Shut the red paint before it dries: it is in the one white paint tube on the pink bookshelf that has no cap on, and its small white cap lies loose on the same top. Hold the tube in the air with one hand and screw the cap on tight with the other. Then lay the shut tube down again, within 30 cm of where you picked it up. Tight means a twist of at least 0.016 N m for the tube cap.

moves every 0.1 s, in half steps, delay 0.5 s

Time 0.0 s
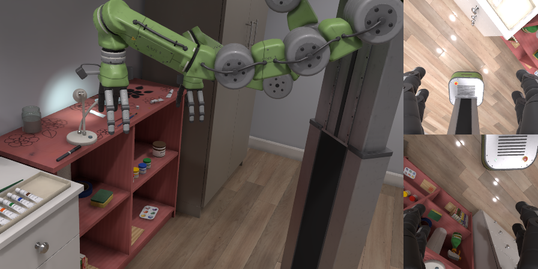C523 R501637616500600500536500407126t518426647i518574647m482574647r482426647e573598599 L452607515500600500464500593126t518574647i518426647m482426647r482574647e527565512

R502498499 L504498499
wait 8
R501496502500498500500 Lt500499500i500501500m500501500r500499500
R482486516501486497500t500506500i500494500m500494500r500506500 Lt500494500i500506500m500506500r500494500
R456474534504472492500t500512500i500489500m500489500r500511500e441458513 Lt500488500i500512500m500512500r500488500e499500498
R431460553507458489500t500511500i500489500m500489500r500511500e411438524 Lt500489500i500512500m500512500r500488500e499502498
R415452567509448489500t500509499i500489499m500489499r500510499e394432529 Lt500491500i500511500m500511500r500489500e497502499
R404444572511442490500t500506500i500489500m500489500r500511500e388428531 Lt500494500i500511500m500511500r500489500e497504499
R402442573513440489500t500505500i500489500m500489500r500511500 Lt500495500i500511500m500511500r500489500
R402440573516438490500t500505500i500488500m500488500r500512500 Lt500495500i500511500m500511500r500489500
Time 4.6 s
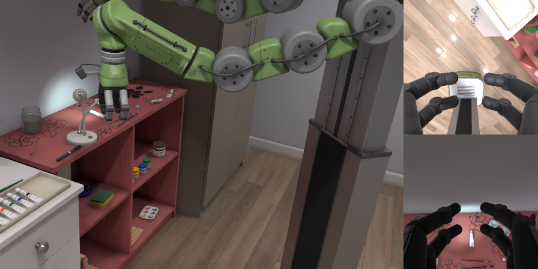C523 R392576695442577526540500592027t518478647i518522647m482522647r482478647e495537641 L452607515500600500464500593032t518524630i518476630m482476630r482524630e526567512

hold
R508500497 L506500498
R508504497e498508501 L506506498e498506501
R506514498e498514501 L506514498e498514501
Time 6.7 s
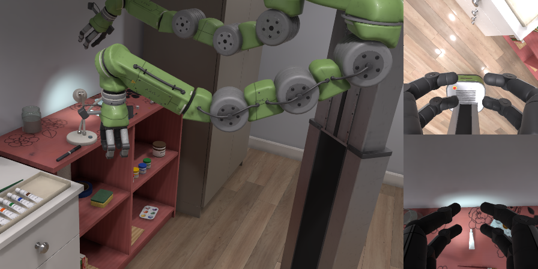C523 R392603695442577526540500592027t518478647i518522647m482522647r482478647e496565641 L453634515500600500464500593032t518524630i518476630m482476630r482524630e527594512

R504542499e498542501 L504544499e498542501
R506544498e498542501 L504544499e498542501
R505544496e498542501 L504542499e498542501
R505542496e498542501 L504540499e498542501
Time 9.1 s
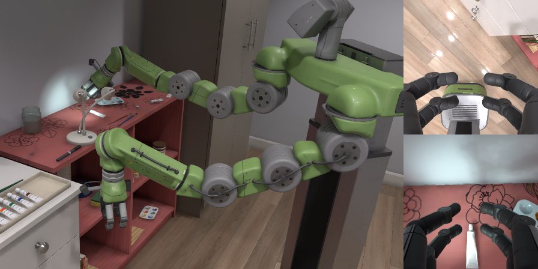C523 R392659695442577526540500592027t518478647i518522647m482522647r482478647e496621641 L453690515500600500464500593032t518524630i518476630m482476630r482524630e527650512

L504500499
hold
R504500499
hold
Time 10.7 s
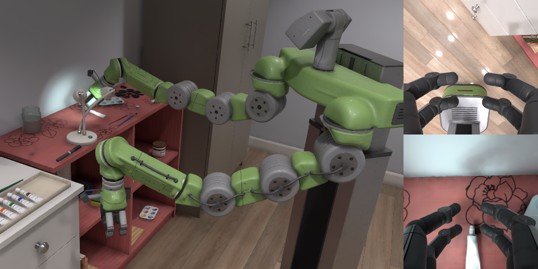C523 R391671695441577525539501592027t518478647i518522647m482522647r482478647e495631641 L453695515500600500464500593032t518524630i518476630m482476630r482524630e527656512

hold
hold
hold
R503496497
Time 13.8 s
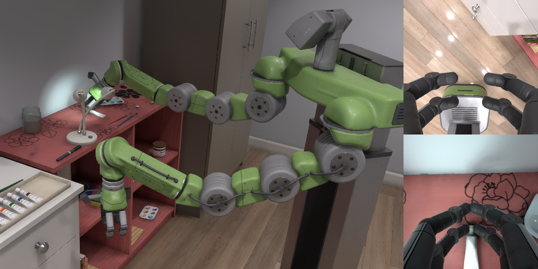C523 R391673695441577525539501592000t518493646i518507646m482511647r482491647e495633642 L453695515500600499464501593032t518524630i518476630m482476630r482524630e527656512

R518390439497502516500 L523466505429506503500
R508388436496502518500 L525464504431508502500
R511390431496502520500e491490480 L527460504430508500500
R514394428494502521500 L527456504429506501500
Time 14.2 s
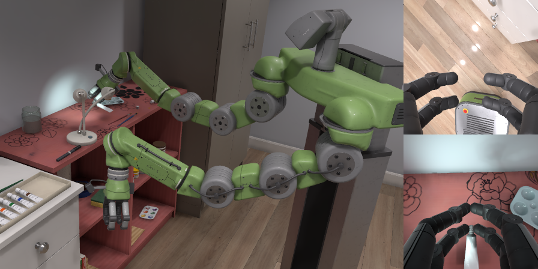C523 R402660690440576525539501592000t518494646i518507646m482511647r482490647e499641639 L454694516500594466466532588032t518524630i518476630m482476630r482524630e527656521

R521404419494500519500 L528456503429506501500
R528410413492498520500 L528456503430506498500
R533422404490496520500 L528458503430506498500
R535436397489496518500 L528460501430506498500
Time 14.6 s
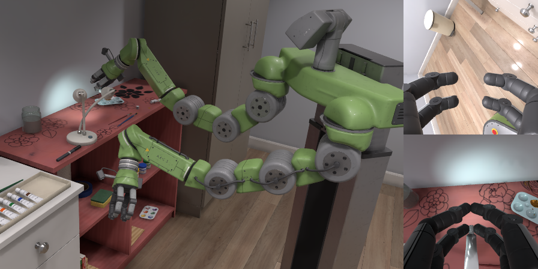C523 R405638678432569525541507591000t518494646i518507646m482511647r482490647e502643635 L458687516496567426469570564032t518524630i518476630m482476630r482524630e531656534

R540452392487494517500 L527464499431504496500
R540468385485490513500 L527466499430502494500
R541486383484488510500 L525472498430500494500
R540498381484486508500 L522478497430500494500
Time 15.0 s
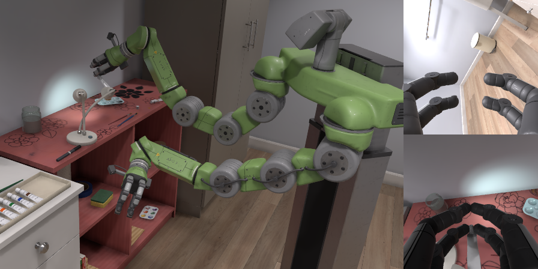C523 R409619661422559522539517591000t518494646i518507646m482511647r482490647e501642629 L463676517492523403471593524032t518524630i518476630m482476630r482524630e536660542

R538512382482484504500 L519480494430498494500
R536522382481484500500 L516484492430498492500
R535528383480484496500 L513484494430496494500
R535532383481482494500 L512488492429496494500
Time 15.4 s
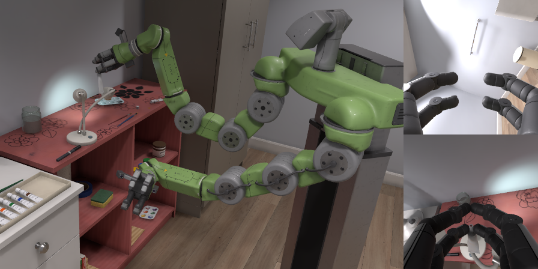C523 R416610638415551513531529590000t518494646i518507646m482511647r482491647e503645621 L467667517489475404474594478032t518524630i518476630m482476630r482524630e541666542

R536536387480482490500 L506486494429496496500e490508444
R536540389481482487500 L504488494429496496500e490506438
R538540388481484487500 L501482496430496500500e483498436
R540540387482484485500 L499484498431498502500e487502430
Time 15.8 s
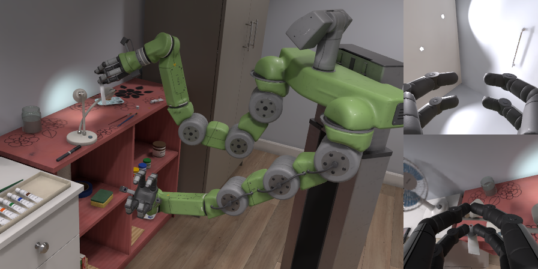C523 R424614611413550496521543588000t518493646i518507646m482511647r482491647e508653609 L470662518487428431479570431032t518524630i518476630m482476630r482524630e542672534

R543538389482484483500 L494484500430498505500e483490430
R546536392483482480500 L491482499430500505500e486490427
R549536393483484480500 L491484497430500506500e483482425
R553534394484484478500 L491484497429502507500e483476425
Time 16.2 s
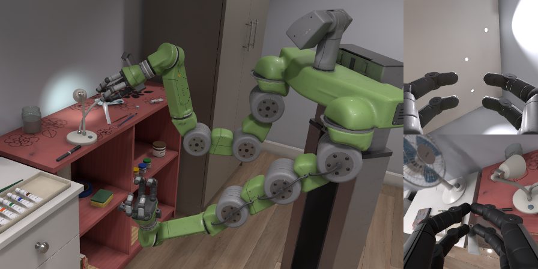C523 R430621590418554481515552584000t518494646i518507646m482511647r482491647e511657603 L470659518487406468482534408032t518524630i518476630m482476630r482524630e541674525

R555534395486484477500 L489490493429502507500e479466425
R559532398486486477500 L490492489430502506500e480464429
R548534410489488479500 L492484501445502506500e511506456
R532532426492490482500 L494466521463502504500e534540489
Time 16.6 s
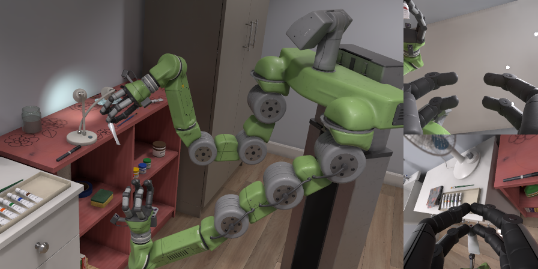C523 R439629567428560465512561578000t518494646i518507646m482511647r482491647e515662594 L468657520490402515482487402032t518524630i518476630m482476630r482524630e537673511

R511530446494494489500 L499458534482500502500e535542509
R494528464 L501458534e522524514
R490520482 L501474523e512512511
L503488509e504504505
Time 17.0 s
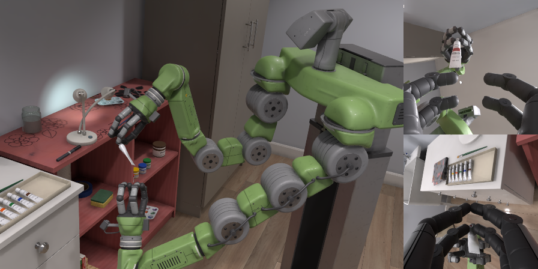C523 R452638543443566451516567573000t518493646i518507646m482511647r482491647e520665585 L465655520496422563483439423032t518524630i518476630m482476630r482524630e535668495

R500500500
L504498499500500500500
hold
hold
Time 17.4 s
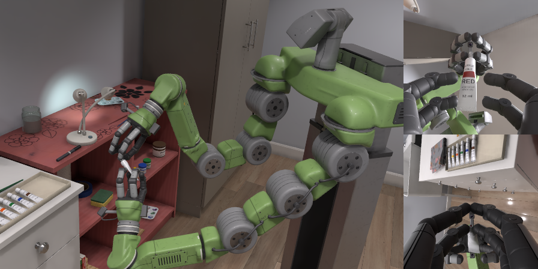C523 R452644534448568448517568572000t518494646i518507646m482511647r482491647e521667582 L465649526496428569483433428032t518524630i518476630m482476630r482524630e541674497

R502498499
L503498501
R501498502 L501498502
hold
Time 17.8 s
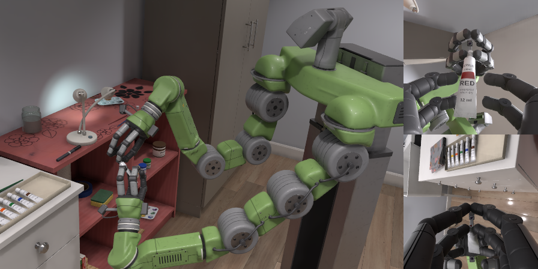C523 R451644534448568448517568572000t518494646i518507646m482511647r482491647e521668582 L465648526496428569483433428032t518524630i518476630m482476630r482524630e541674497

L501498502
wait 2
R527486499498494507500 L528488501500500513500t500504500i500496500m500496500r500504500
R553470501495488516500 L553476501501500527500t500505500
R582454498492484526500 L578466499499500540500
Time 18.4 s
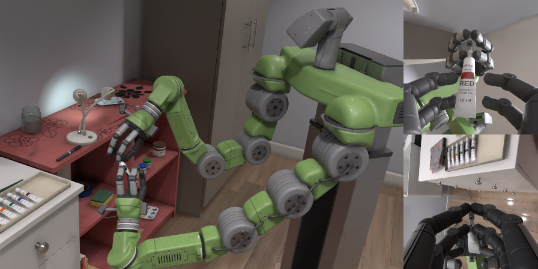C523 R451644534448568448517568572000t518494646i518507646m482511647r482491647e521667582 L465648526496428569483433428032t518524630i518476630m482476630r482524630e540674497

R599446494491480528500 L592458497499502549500
R604446490492476528500 L597456495498502551500
R601448487493474523500 L595456493498502549500
R594450483494474521500 L589456489496502546500
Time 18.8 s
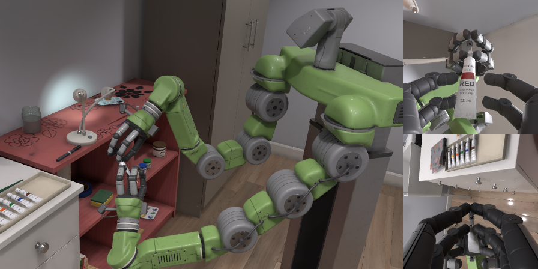C523 R453643534447567447515568571000t518494646i518507646m482511647r482491647e522668582 L466648527498427569485432428033t518524630i518475630m482475630r482525630e541674497

R590452480494474519500 L586458486495502542500
R588456479494474515500 L585460482496502537500
R585460476496474512500 L582462481495502535500
R580464473497472509500 L577462478494502532500
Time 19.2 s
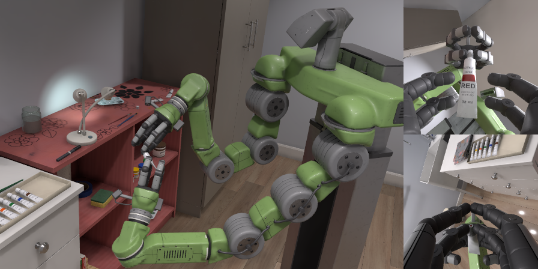C523 R471633533443552436492573568000t518493646i518507646m482511647r482491647e530672584 L484640526521431569507430429041t518529630i518472630m482472630r482528630e546679498

R576466468498472507500 L574464475492502528500
R569468466499472504500 L571468472493502523500
R566470463501472502500 L568470471494500521500
R556476466502474499500 L558474472495500516500
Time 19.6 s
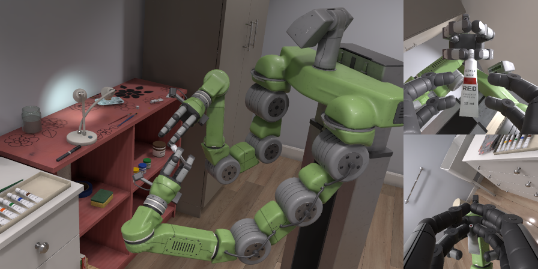C523 R490623529449542425470573561000t518493646i518507646m482511647r482491647e534672583 L502632523540442571527433431041t518529630i518472630m482472630r482528630e551682496

R545482470501478497500 L547480476496500512500
R532488477501484496500 L534486482497500509500
R523490482501488497500 L525490487
R514494491 L515494495
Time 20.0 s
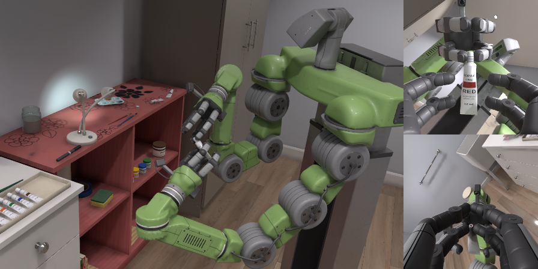C523 R506616522462539416455572553000t518493646i518507646m482511647r482491647e536668579 L517626518551455574539436434041t518529630i518472630m482472630r482528630e554683493

hold
hold
hold
hold
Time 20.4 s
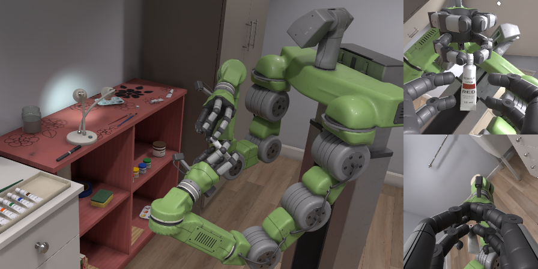C523 R515612515476540412448572546000t518493646i518507646m482511647r482491647e536663575 L527622513554463575546438436041t518529630i518472630m482472630r482528630e556684490

hold
hold
R501500502
hold
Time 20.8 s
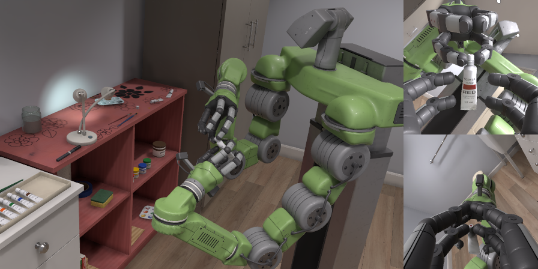C523 R517611514479541411447572545000t518494646i518507646m482511647r482491647e536662574 L529621512554463575546439436041t518529630i518472630m482472630r482528630e556684490

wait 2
L501500504496494501500t500493500i500505500m500505500r500495500
L501500504495488504500
Li500505500m500505500
L503498501i500505500m500505500r500495500
Li500505500m500505500r500495500
Lt500499500i500505500m500505500r500495500
Lt500498500i500505500m500505500r500495500
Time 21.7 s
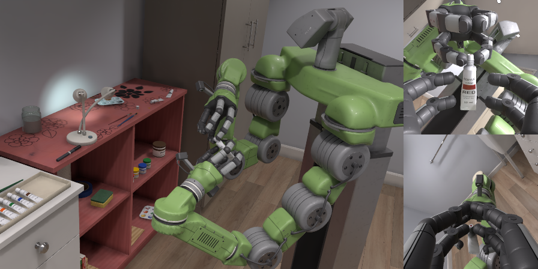C523 R517612514479541411447572545000t518494646i518507646m482511647r482491647e536662574 L529622513554464576547438437039t518527630i518473630m482473630r482527630e557684490

Lt500497500i500505500m500505500r500495500
Lt500496500i500505500m500505500r500495500
Lt500496500i500505500m500499500r500501500
Lt500496500i500499500m500499500r500501500
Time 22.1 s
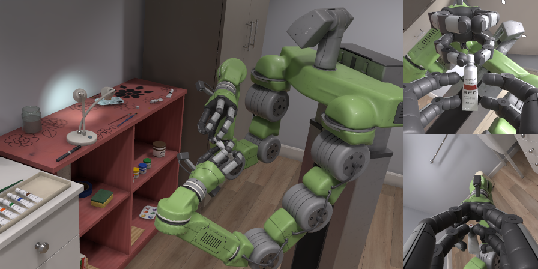C523 R517612514479541411447572545000t518493646i518507646m482511647r482491647e536662574 L529622513551465579551438440027t518522630i518479630m482479630r482521630e557684489

Lt500496500
Lt500496500m500499500
Lt500496500
Lt500500499i500504499m500503499r500497499
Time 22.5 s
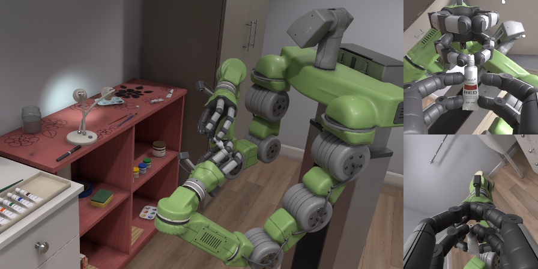C523 R517612514479541411447572545000t518494646i518507646m482511647r482491647e536662574 L529622513551465579551438440019t518519630i518484631m482484631r482517631e557684489

Lt500499498i500507497m500507497r500494497
Lt500497496i500510495m500510495r500491495
Lt500496497i500508496r500492496
Lm500508496
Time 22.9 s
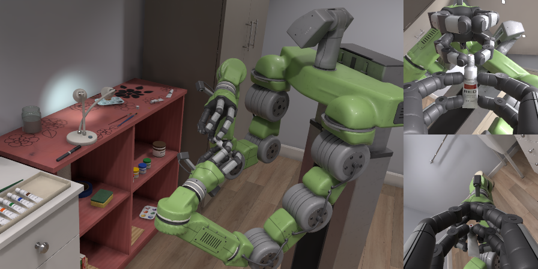C523 R517612514479541411447572545000t518494646i518507646m482511647r482491647e536662574 L529622513551465579551438440015t518514631i518483631m482483631r482518631e557684489

hold
Lt500497499
hold
Rt500498500i500501500m500498498r500502498
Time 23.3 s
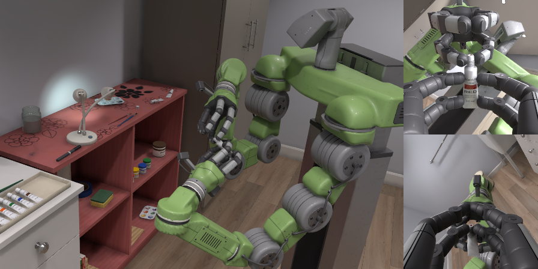C523 R517612514479541411447572545000t518494646i518507646m482511647r482491647e536662574 L529622513551465579551438440012t518514630i518485630m482484630r482517630e557684489

Rt500490500i500509500m500506499r500494499 Lt500497498i500506497r500491496
Rt500486501i500514501m500510500r500488500
Rt500488501i500513501m500511500r500488500
hold
Rt500497500i500504500m500503500
Rr500499500 Lr500491495
hold
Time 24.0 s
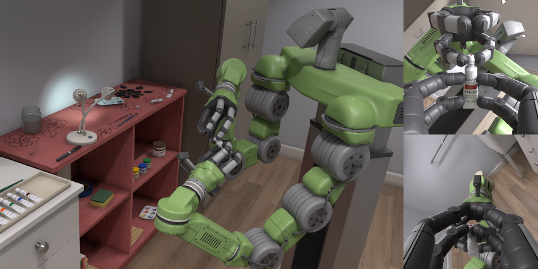C523 R517612514479541411447572545002t518490646i518508646m482512646r482489647e536662574 L529622513551465579551438440012t518514630i518486630m482484630r482516630e557684489

R504496507
R507494515
R508486529
R511478545 L501500502499500498500
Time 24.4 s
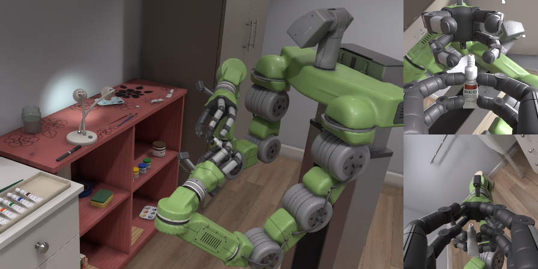C523 R517612514479541411447572545028t518478647i518522647m482522647r482478647e536662574 L529622513551465579551438440012t518514630i518486630m482484630r482516630e557684489

R513474557 L494508494504508492500
R509476564500502500500 L488516489508518487500
R474488574502518506500 L487520498515534476500
R438506580504534511500 L489522512521546468500
R415520581503544514500 L492524522523552463500
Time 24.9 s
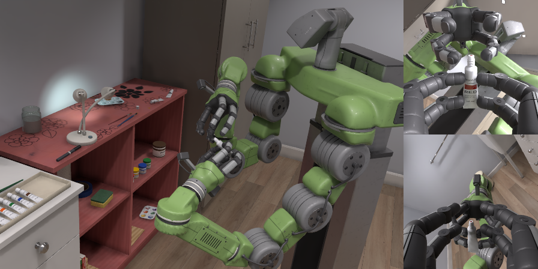C523 R518610517479541411447572545028t518478647i518522647m482522647r482478647e535661576 L529622513551465579551438440012t518514630i518486630m482484630r482516630e557684489

R406526578503548516500 L492528522523554463500
R407530580505550515500 L490530520523554461500
R413530586507550515500 L488532521523554461500
R422530596510548516500 L488536521523554461500
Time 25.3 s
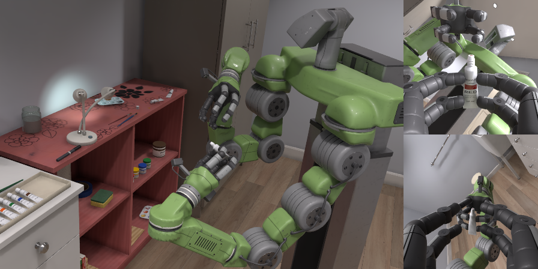C523 R517606530474540412448571548028t518478647i518522647m482522647r482478647e533657585 L527624511556456570536437431012t518514630i518486630m482484630r482516630e557685492

R431530601511546515500 L486540522523554461500
R439530607515546512500 L482544521523554461500
R445530611516546509500 L480544522521554461500
R452530615515544508500 L477548520521554461500
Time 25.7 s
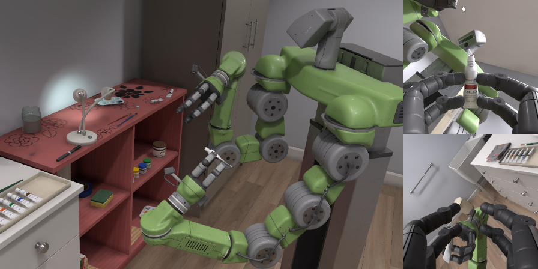C523 R498611547444538426459565564028t518478647i518522647m482522647r482478647e535664593 L525629514561430537490447416012t518514630i518486630m482484630r482516630e561689502

R457532618516542505500 L475550519521554461500
R464532620518540502500 L468552519522554459500
R469532620519538500500 L467552520522554459500t500497499i500505498
R473534621520536497500 L463556521523552461500
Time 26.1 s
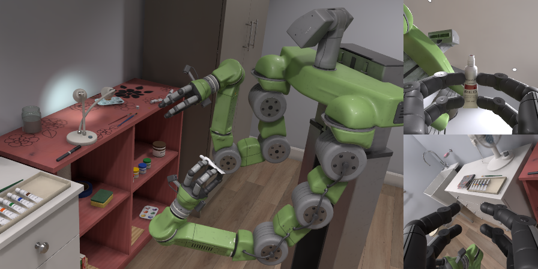C523 R481618571418536455479555581028t518478647i518522647m482522647r482478647e539672600 L520638518543410498440473424012t518514630i518486630m482484630r482516630e571694512

R473536621519534494500 L459560522525552460500
R472538619518530492500 L453562524525552460500
R470540620517526488500 L449564525526554459500
R470542618514520485500 L447566530527552461500
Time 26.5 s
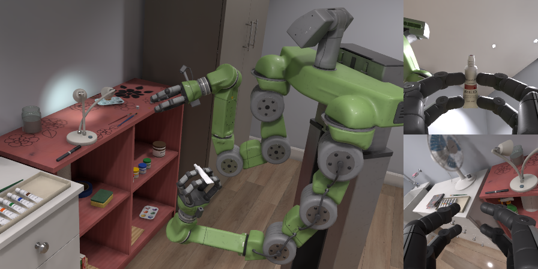C523 R473624593409537480499547588028t518478647i518522647m482522647r482478647e542676604 L514647521515404476415500448012t518514630i518486630m482484630r482516630e578696515

R468542618509516482500 L447570537529552461500
R464542620506512481500 L447574543532552462500
R460540619504510480500 L448574547532552462500
R460538619499506477500 L451576554532550464500
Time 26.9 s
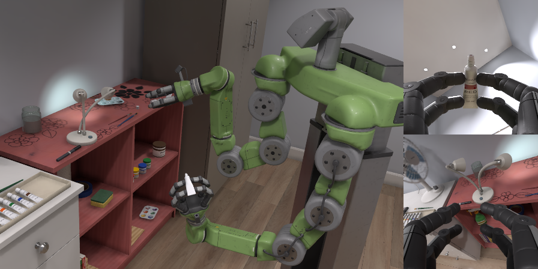C523 R467631618409541505521535591028t518478647i518522647m482522647r482478647e544679608 L504660526476411462406532486012t518514630i518486630m482484630r482516630e586698516

R457534618496502476500 L455576560534550463500
R458528622492502475500 L460576568536548463500
R459524623489502474500 L463574573539548464500
R464518624488504470500 L470570580539546466500m500509495r500490494
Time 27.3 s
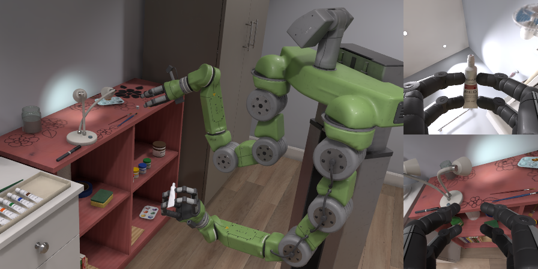C523 R460641646417553519536524590028t518478647i518522647m482522647r482478647e539677618 L490677535435434462424556533012t518514630i518486630m482484630r482516630e592698516

R469514627487506468500 L478566585539546466500
R479512627487512462500 L486562589537544466500
R492512627492518456500 L491558594539542466500
R505518621500524449500 L494554597540542468500
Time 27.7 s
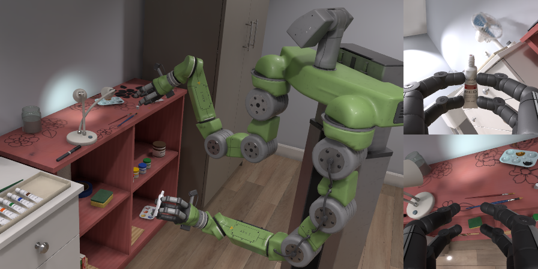C523 R452648668426565518541522589028t518478647i518522647m482522647r482478647e532670629 L481693547413458475453560565012t518514630i518486630m482484630r482516630e593698516

R511526608506526447500 L499548597540540468500
R489540573507518464500 L502538588537536471500
R461548542506508485500 L505528577532532475500
R453546522 L505518559525524481500
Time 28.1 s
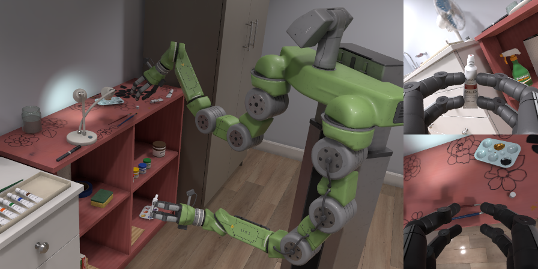C523 R446653694445582512549521585028t518478647i518522647m482522647r482478647e522651645 L475708565401485497491545589012t518514630i518486630m482484630r482516630e593697517

R462532513 L503512541518516485500
R480518504 L501504521510510492500
hold
hold
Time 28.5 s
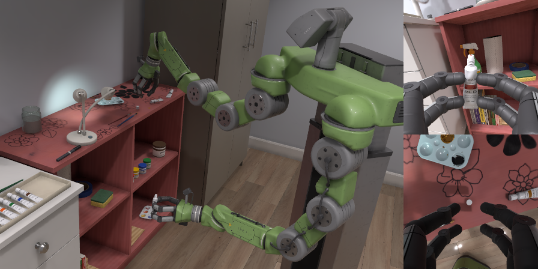C523 R447659716476596517565502576028t518478647i518522647m482522647r482478647e512630655 L475720586403505523524516596012t518514630i518486630m482484630r482516630e590697520

hold
R501498497
L502498499
R501496497 L501498497
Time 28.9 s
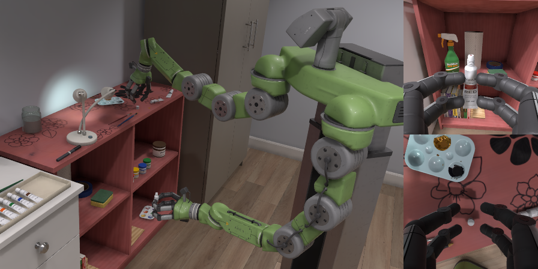C523 R440667720478596519566501575028t518478647i518522647m482522647r482478647e507627657 L476723596408511537537499593012t518513630i518486630m482484630r482516630e588696522

hold
R503496497
R503498497
hold
hold
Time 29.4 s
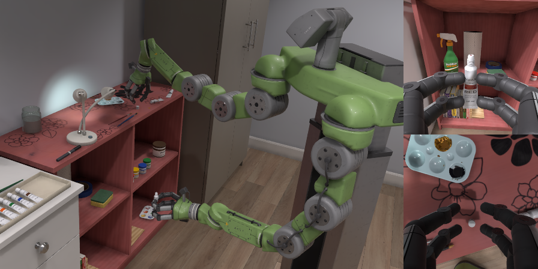C523 R439667720478596519566500575028t518478647i518522647m482522647r482478647e507627657 L476723596408511537537500593012t518513630i518486630m482484630r482516630e588696522

R502504499
R502512499
R501520502
R501522502
R502522499
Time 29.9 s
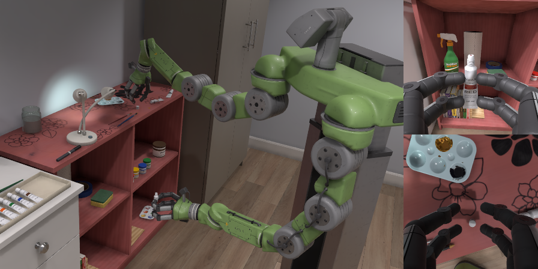C523 R439667720478596519566500575028t518478647i518522647m482522647r482478647e507627656 L476723596408511537537500593012t518513630i518486630m482484630r482516630e588696521

R504520499
R504514499
R502506499
R501502497
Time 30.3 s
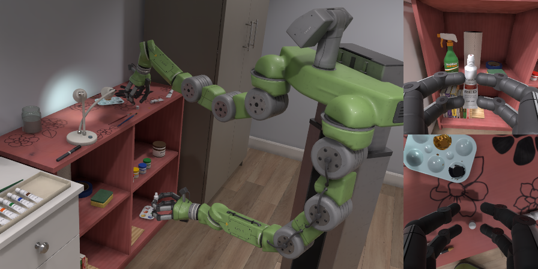C523 R439669720478596519566500575028t518478647i518522647m482522647r482478647e507628657 L476723596408511537537500593012t518513630i518486630m482484630r482516630e588696521

hold
hold
R506500498t500505500i500495500m500495500r500505500
R509500497
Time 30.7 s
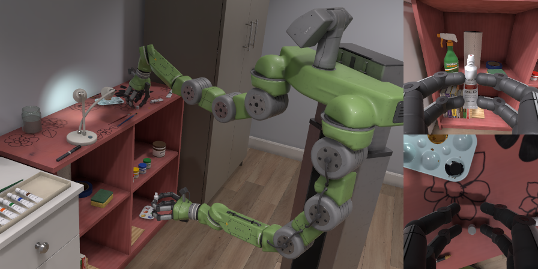C523 R439674721478596519566500575028t518478647i518522647m482522647r482478647e508631656 L476723596408511537537500593012t518513630i518486630m482484630r482516630e588696521

Rt500505500i500495500r500505500
Rt500505500i500495500m500495500r500505500
Rt500505500i500495500m500495500r500505500
Rt500505500i500495500r500505500 Lt500498499i500505499r500490493
Rt500505500i500495500m500495500r500505500
